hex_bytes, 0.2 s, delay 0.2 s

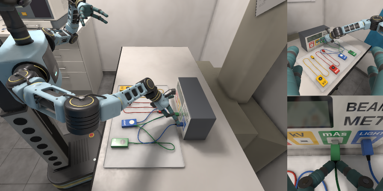R 159 575 509, 68 73 0, 0 -1 -100, 112, tips 19 -92 115, 19 92 115, -19 9 131, -19 -8 131. L -259 239 862, 62 29 -73, -73 -10 -67, 112, tips 19 66 131, 19 -66 131, -19 -66 131, -19 66 131. Base. Camera 1457, 1 67 74, 100 -1 0

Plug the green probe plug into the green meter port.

8267F882D80080080000080080080080080080080080A80D8007D680E800800800800800800000800800800800800800800800800800800800800800800
